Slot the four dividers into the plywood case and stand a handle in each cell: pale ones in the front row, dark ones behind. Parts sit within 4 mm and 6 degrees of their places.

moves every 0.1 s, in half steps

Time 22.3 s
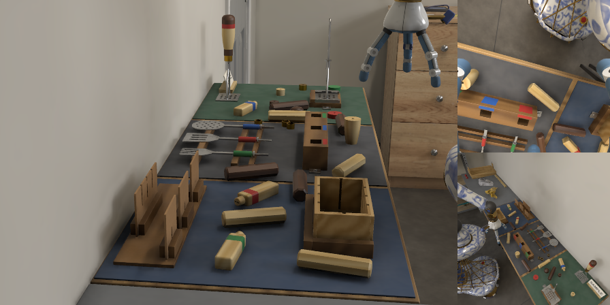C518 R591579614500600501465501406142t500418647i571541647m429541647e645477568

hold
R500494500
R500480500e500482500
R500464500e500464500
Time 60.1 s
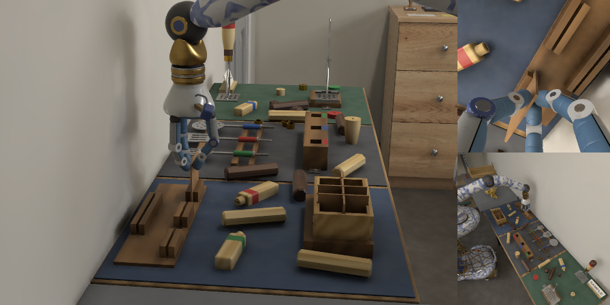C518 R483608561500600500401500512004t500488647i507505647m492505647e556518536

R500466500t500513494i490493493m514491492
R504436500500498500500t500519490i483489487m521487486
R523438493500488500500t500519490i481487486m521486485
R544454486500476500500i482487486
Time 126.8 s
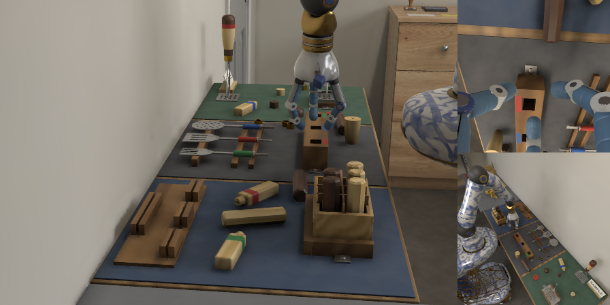C518 R544599602501599514416493554045t500469647i527515647m474515647e591472602

R504508613511502499500
R510508610509502500500
R513508609508500498500
R519506611508500498500
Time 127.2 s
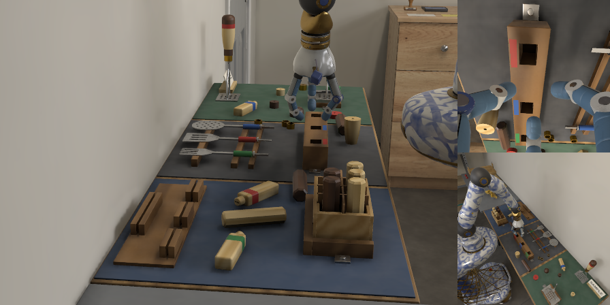C518 R546601626502598519417491554045t500469647i527515647m474515647e591473609

R522506609509500500500
R529508608509502500500
R532508606511502499500
R537508606511500499500
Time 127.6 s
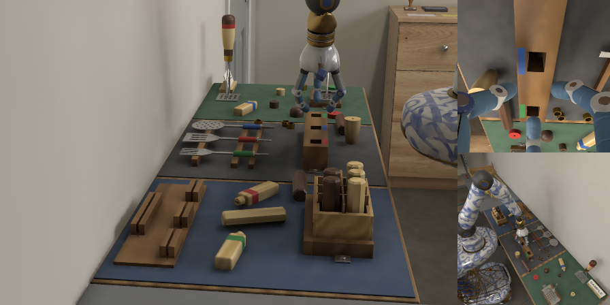C518 R553603649502597525417488554045t500469647i527515647m474515647e591473616

R540506605509500500500
R545506605509500500500e506506541
R548506601509502500500
R549506599509500500500
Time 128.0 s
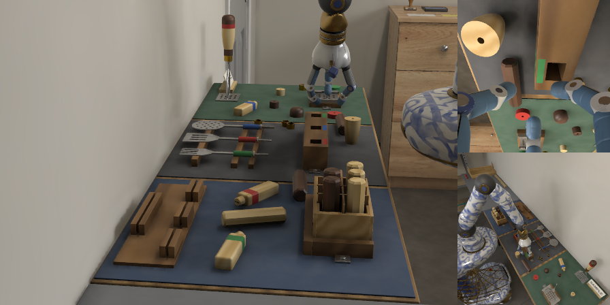C518 R562604671502595530417485554045t500469647i527515647m474515647e592475624

R551508600509500500500
R550512596508500498500
R544520590508502498500
R533534566509502500500
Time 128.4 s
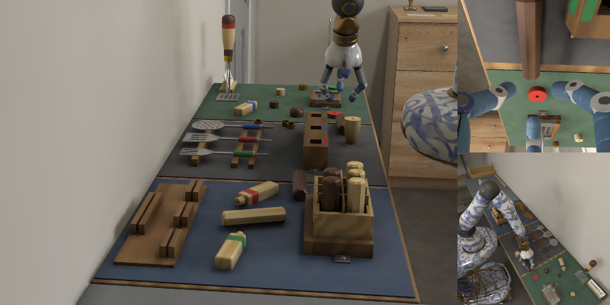C518 R573608691503594535417483554045t500469647i527515647m474515647e592478633

R520542537
R507530514
R502512504
hold
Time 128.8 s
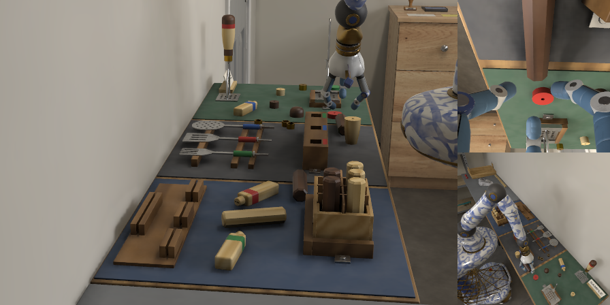C518 R575613694503593537417481553045t500469647i527515647m474515647e586483635

hold
R495514498
R492530497502498499500
R492538497
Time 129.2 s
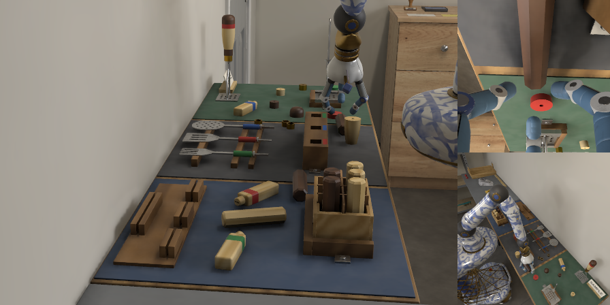C518 R574618694503593537417482553045t500469647i527515647m474515647e582486635

R497536499t500503500i497499500m503498500
R500528500t500506500i495498500m505497500
R500520500
R500510500t500505500i496498500m504498500
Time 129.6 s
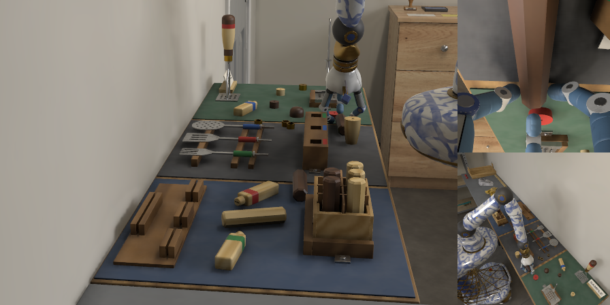C518 R573623694503593538417481552035t500475647i522513647m478513647e575492634

Rt500503499i497498499m504498499
Rt500503499i496498499m505497499
Rt500503499i496497499
Rt500503499m503498499
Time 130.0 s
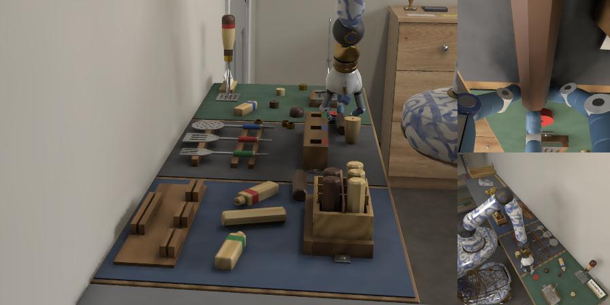C518 R573623694503593538417481552029t500477646i521513647m483510646e575492634

hold
R501498497497500499500t500503499
R500482496487502501500
R499458498477502502500
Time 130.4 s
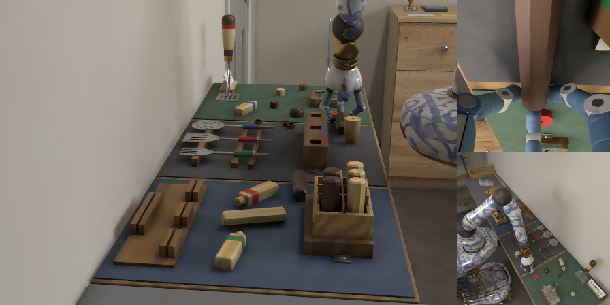C518 R573621693503595532418484554028t500477646i520513647m484509645e579490638

R502436504469500504500
R499428503464498504500e650464571
R496436497462498504500e612486547
R495444494461500505500e585500540
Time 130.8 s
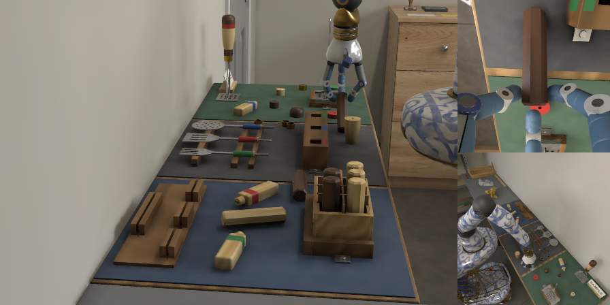C518 R573608692501600509417496556028t500477646i520513647m484509645e608482653

R497452495462500504500e564510536
R499458494461500503500
R498462492461500503500i498496498
R497464493462500504500
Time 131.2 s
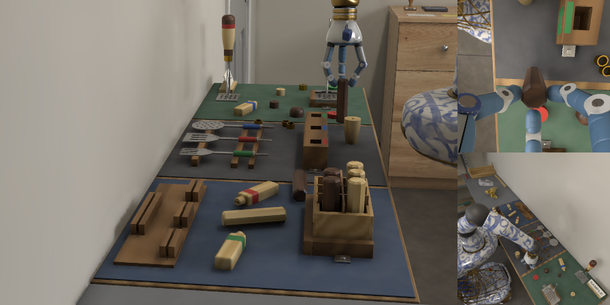C518 R573599690499598482418509556028t500477646i520513646m484509645e619484659

R497468495467500505500
R500474496475500503500
R499484498486500502500
R500496500494500501500
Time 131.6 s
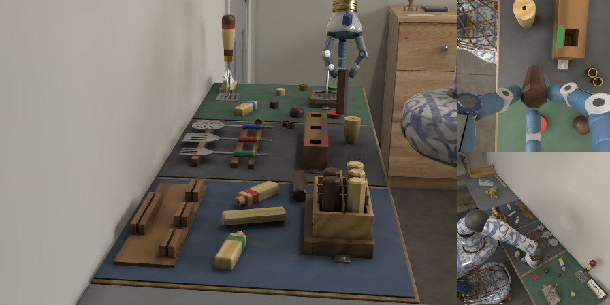C518 R573594689497595468417516554028t500477646i521513646m484509645e622488663

R500500500
hold
R498496496t500504499i496495498m502499499
R493478481500496500500t500505499i495494498m503499499
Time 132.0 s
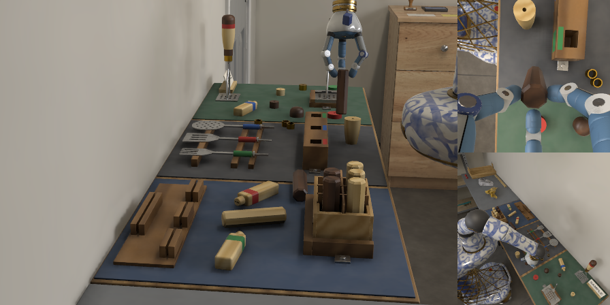C518 R573594689498595467417516554027t500477646i520512646m485509645e622488664

R483462459503490501500
R474464430505486502500t500505498
R466478410504486503500t500504498i497495498m499500500
R462486401503486501500t500503499i498496499m498501501
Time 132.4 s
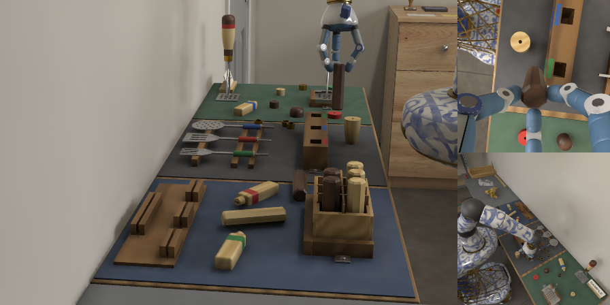C518 R567587673499595470412514546026t500477646i520512646m486508645e620480655

R461488399503484501500t500502499m497501501e485472458
R461486399504484503500i499497500e486476460
R464486400504484503500t500502500m498501501
R466488399503484501500i499498499
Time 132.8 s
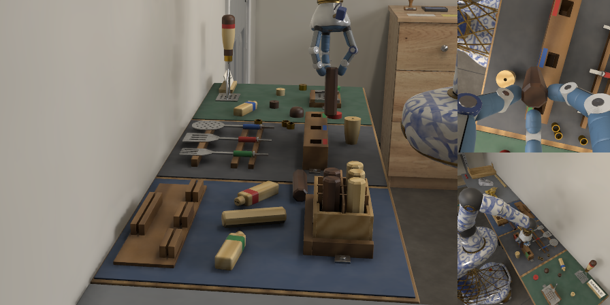C518 R559585652502596474407511535029t500477647i521513647m483509646e617474645

R467488396503484501500i498497499
R469488397503484501500t500501499i498498499m499501500
R471486396501484502500
R472486398501486502500m499501500
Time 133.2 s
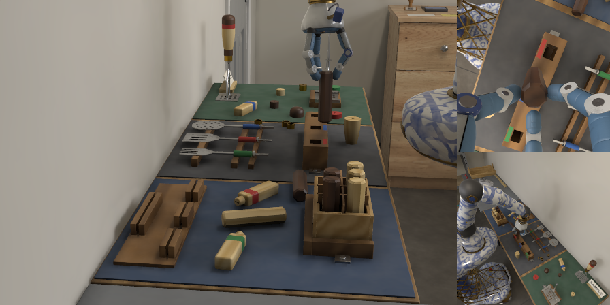C518 R552582630504597476404510525030t500476647i521513647m482510646e612471636

R474486397503486501500e483492468
R477488396503484501500t500503499i496497498m502499499
R477488396503484501500t500505499i494496498m503498499
R479488395501484502500t500505498i494495497m504498498
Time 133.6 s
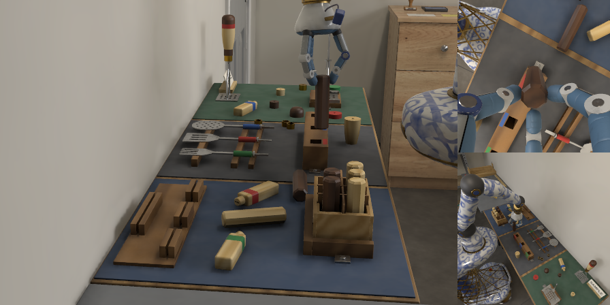C518 R547580608506598480401509514027t500477647i520513646m484509645e608469629

R481488394501484502500m503498499
R484488395503484501500t500504499i497495499m501499500
R486488394503484501500t500503499i498495499m499501501
R486488396503484501500i499496499m498501501
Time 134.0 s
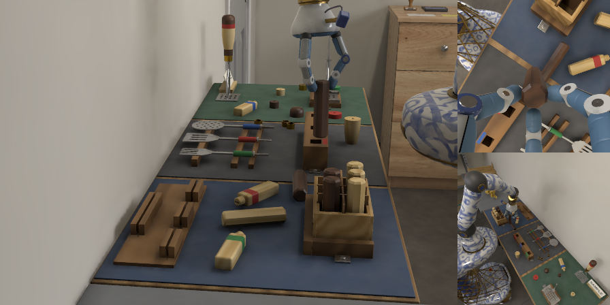C518 R544578585508598483400508502027t500477647i520513647m485509645e602469622

R490488394502484499500t500502499e460512477
R491486392500484500500i499497499m498501500e458516476
R491488392500484500500e457516469
R493488395503484501500t500502500m498501501e456518463
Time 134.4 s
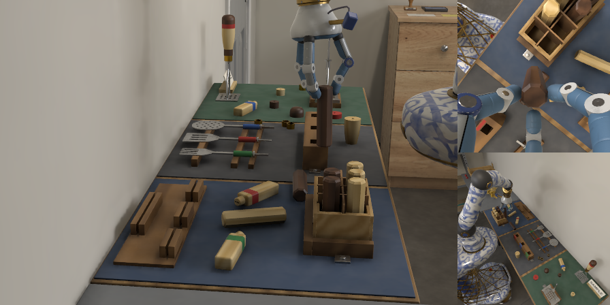C518 R542575562510599486401508490029t500477647i521513647m483510645e592473615

R495490394503484501500t500503499i497496499m500499500
R495496396502486499500t500504499i495496498m502499499
R497504404500486500500i496496498m502499499
R497524433500488500500t500503499i497497499m500501500
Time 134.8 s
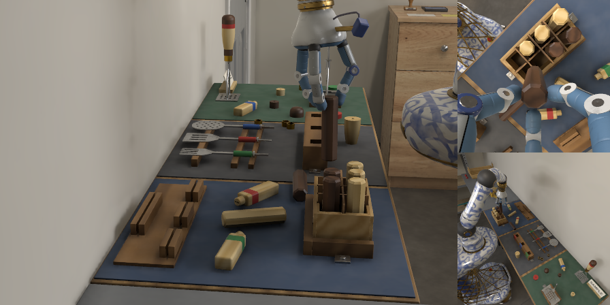C518 R540575542511599489402509480027t500477647i520513647m484509645e582478605

R498538463500492500500t500502499i498497499
R499528485i499497499m498501501
Rt500501499
hold
